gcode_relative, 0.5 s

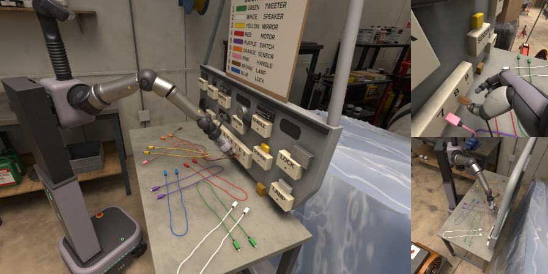R 452 -672 140, 67 -13 -73, -45 -85 -26, 13, tips 11 22 103, 13 58 105, 6 38 57, -8 35 52. Base. Camera -295 -1093 673, 69 54 -48, 63 -77 3

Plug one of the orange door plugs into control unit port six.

G91 G1 X-19.3 Y9.8 Z11.6 A0.0 B0.0 C0.0 S16.3
M100 (thumb) 0.4 -1.5 0.5
M100 (middle) 0.0 -0.2 3.9
M100 (ring) 0.0 -0.9 2.0
